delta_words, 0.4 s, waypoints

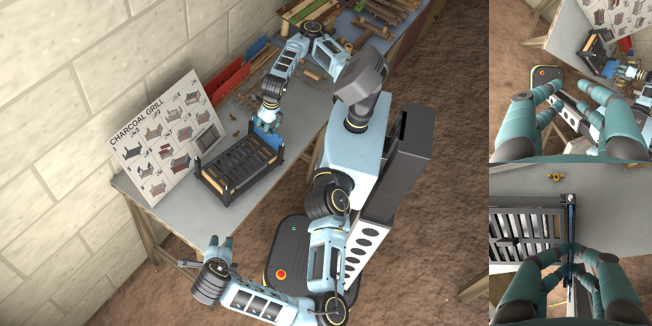R 122 1221 979, 0 100 -1, 72 0 70, 0, tips 19 -6 130, 19 6 130, -19 5 131, -19 -7 130. L -28 1057 437, 7 77 64, 9 -64 76, 20, tips 19 18 131, 19 -18 131, -19 -18 131, -19 18 131. Base. Camera 2157, 2 83 56, 100 -3 0

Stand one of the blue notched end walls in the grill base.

R down 37 tipaway 0t500528481i500460465m500460466r500539465 L right 0 tipaway 0 open 1i500500500m500500500r500500500 B500500500
